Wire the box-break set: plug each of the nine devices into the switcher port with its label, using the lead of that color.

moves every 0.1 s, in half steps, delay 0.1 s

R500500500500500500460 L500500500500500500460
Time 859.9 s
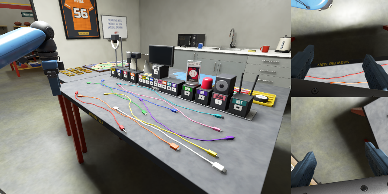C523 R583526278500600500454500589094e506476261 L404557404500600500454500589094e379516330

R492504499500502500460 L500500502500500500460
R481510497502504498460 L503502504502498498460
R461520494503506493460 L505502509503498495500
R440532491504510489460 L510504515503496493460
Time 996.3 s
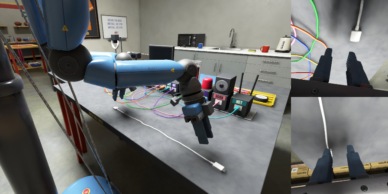C523 R549582348531591472569500573030e454516345 L462582438475591534421501438030e397516425

R516512447500520498500 L501512465498484500500
R508506471500510500500 L501506482498490500500
R502502490 L499502492
L500500498
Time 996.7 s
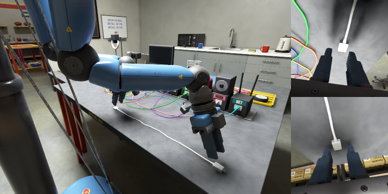C523 R552584337527591468577499564030e458516347 L462584431471591531429501430030e401516424

hold
hold
hold
R503508493 L496508501
R504516487 L492516501
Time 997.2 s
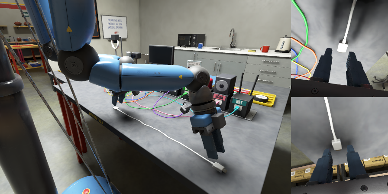C523 R552584338527591468577500564030e458516347 L462584431471591530429501430030e401516424

R504524485500502500500 L490524501
R504530485 L492530501
R503528491498500500500 L494526501
R502522498 L498520500
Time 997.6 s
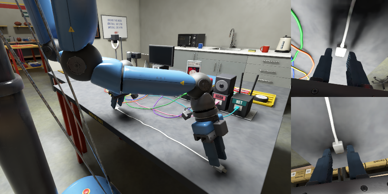C523 R553590334527591467577500563030e461516348 L460590432471591530429500430030e401516424

L500512500500498500500
R500502500
hold
hold
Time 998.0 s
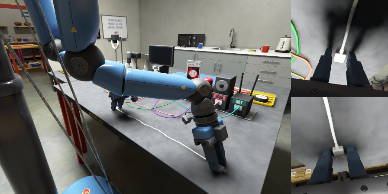C523 R553592334527590467577500563030e461516348 L460592432470591530429500429030e401516424

R500500500500500500470 L500498500500500500470
hold
hold
hold
hold
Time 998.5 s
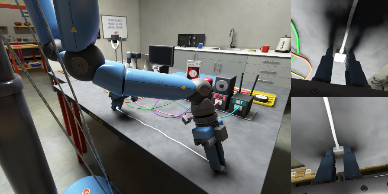C523 R553592334527590467577500563019e461516348 L460592432470591530429500429019e401516424

hold
R500496500 L500498500
R500486500 L502488500
R503472504 L503472504
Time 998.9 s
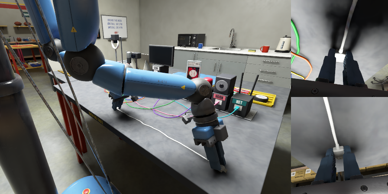C523 R553592334527590467577500563019e461516348 L460592432470591530429500429019e401516424

R505446509500498500500 L507446509500502500500
R509424521500496500500 L513426516500504502500
R513420547500490500500 L521424533500510502500
R515430571500482500500 L532436550500518500500
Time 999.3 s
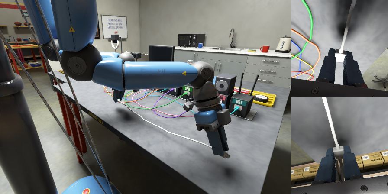C523 R555579338528590467576500565019e460516348 L462579434471591531427500431019e400516424

R517446588500474500500 L539456561500524500500
R519460598500470500500 L544470566500528500500
R517466603502470500500 L546476568500528500500
R516468605502470502500 L544476568500528500500
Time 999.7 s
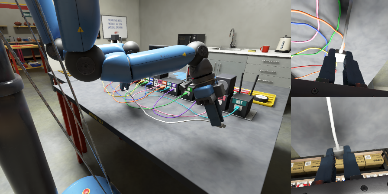C523 R558567358534590473561500579019e462517347 L471570448477591535416500446019e404516425

R514468605500468502500 L544476568500530500500
R510468606500466500500 L544478566500532500500
R504470607502466500500 L544482562500534498500
R497474606502464500500 L543486558500534498500
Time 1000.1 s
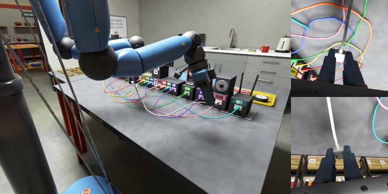C523 R561560381539590482540500592019e469517350 L481565463486591538406499467019e410515428

R489478601500462500500 L540490555500534500500
R484482595500464500500 L538492549500534500500
R479486592502464500500 L535494543500534498500
R473488589502462502500 L532498538500536498500
